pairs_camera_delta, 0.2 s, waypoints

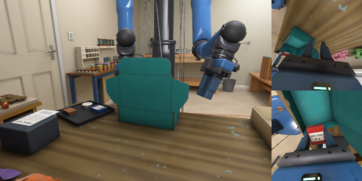R -38 7 707, 0 98 22, -47 19 -86, 48. L 239 12 573, -38 92 10, 25 20 -95, 28. Base. Camera 288, -2 -97 -26

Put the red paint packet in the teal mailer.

R: position x=+50 y=+4 z=-20 rotation rx=+0.0 ry=-0.1 rz=-0.4 grip=-2 | L: position x=+6 y=-2 z=-2 rotation rx=+0.0 ry=+3.1 rz=+0.8 | base forward=+0 left=+0 turn_left=+0.0
